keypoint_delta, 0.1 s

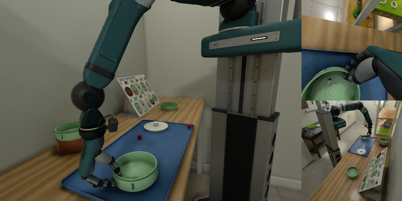R -118 294 364, 52 80 29, -70 60 -39, 7, tips 15 33 125, 24 55 126, 6 56 126. Base. Camera 327, -1 22 98, 100 5 0

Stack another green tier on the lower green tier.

R500496500495504497505496503t501509497i499496499m500498498 B500500500
